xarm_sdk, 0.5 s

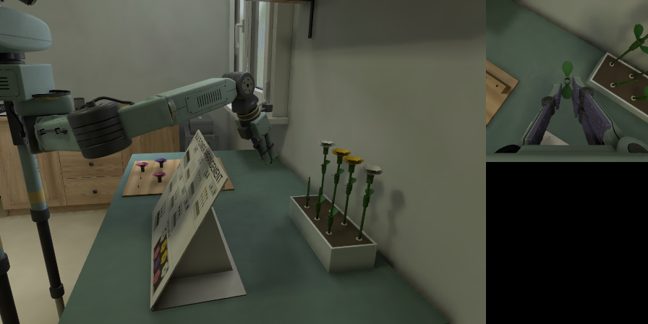R 829 -44 191, 42 26 -87, 53 -85 0, 18. Base. Camera 566 -929 465, 20 93 -31, 98 -21 2
arm.set_servo_cartesian([829.2, -43.8, 191.1, -179.9, -29.7, 32.0])
arm.set_gripper_position(127)
base.move(0.0, 0.0, 0.0)

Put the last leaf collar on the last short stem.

arm.set_servo_cartesian([850.8, -113.8, 206.1, -180.1, -29.9, 44.2])
arm.set_gripper_position(109)
base.move(0.0, -0.1, 0.0)
